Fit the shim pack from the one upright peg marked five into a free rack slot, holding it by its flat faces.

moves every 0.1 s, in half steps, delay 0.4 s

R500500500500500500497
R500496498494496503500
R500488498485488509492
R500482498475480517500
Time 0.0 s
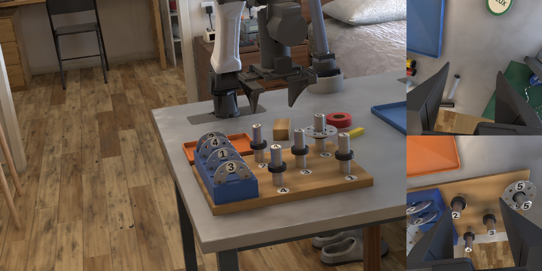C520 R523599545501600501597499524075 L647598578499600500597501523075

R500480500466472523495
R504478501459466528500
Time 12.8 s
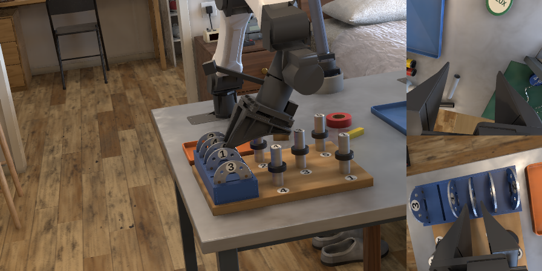C520 R498606521452587492480498598021 L647598578499600500597501523075

hold
R501462504487500505500
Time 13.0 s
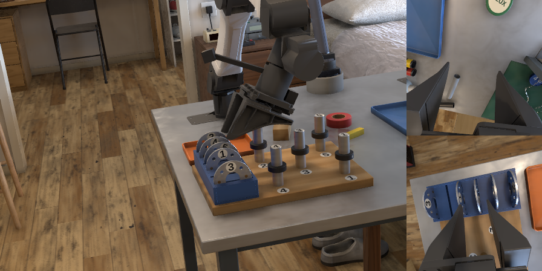C520 R499599519453587489480502598039 L647598578499600500597501523075

hold
hold
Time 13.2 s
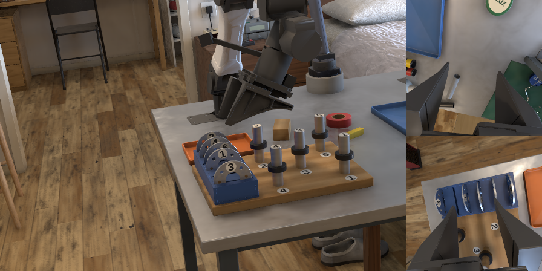C520 R498592520453587485480506598060 L647598578499600500597501523075

hold
hold
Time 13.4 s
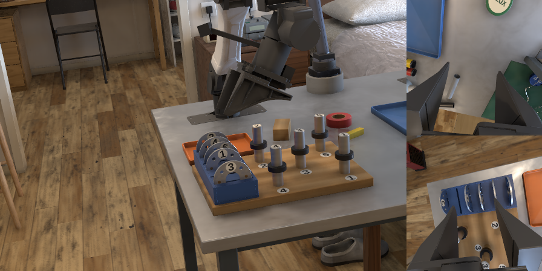C520 R498589520453586483480509598060 L647598578499600500597501523075

hold
hold
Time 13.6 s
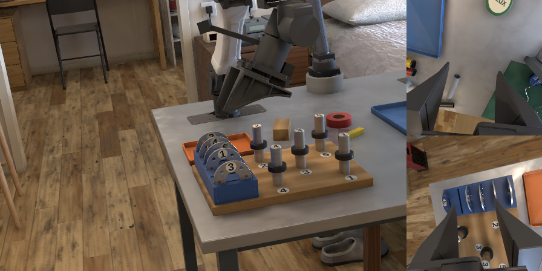C520 R498588520452586482480510597060 L647598578499600500597501523075

hold
hold
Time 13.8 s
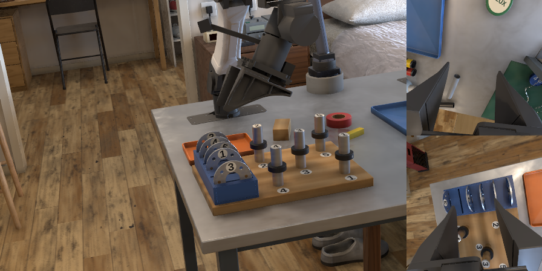C520 R498588520452586481480510597060 L647598578499600500597501523075

hold
hold
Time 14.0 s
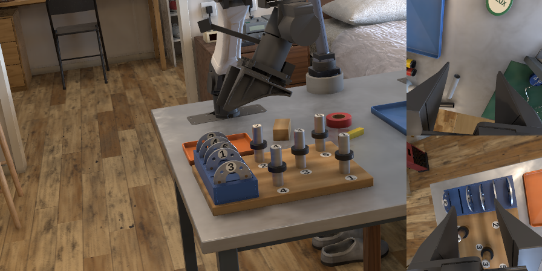C520 R498588520452586481480510597060 L647598578499600500597501523075

hold
hold
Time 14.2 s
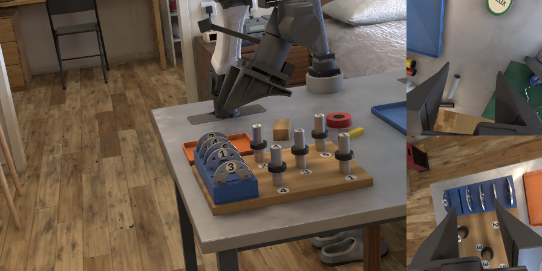C520 R498588520452586481480510597060 L647598578499600500597501523075

hold
hold
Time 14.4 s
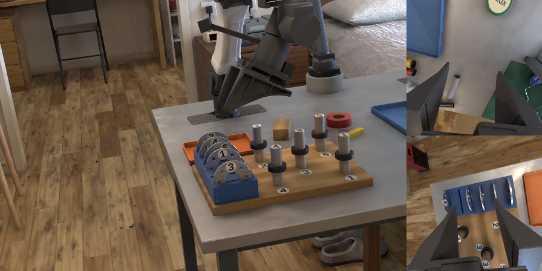C520 R498588520452586481480510597060 L647598578499600500597501523075

done
